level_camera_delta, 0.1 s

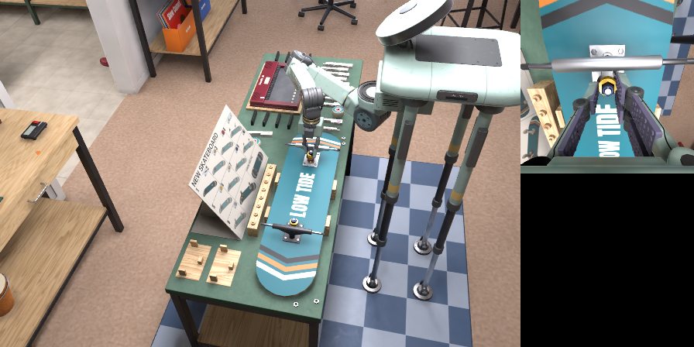R 109 1221 1274, 0 100 -1, 96 0 -27, 23. Base. Camera 1346, -5 72 69, 100 7 0

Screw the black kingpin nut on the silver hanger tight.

R500500500500498500500 B500500500
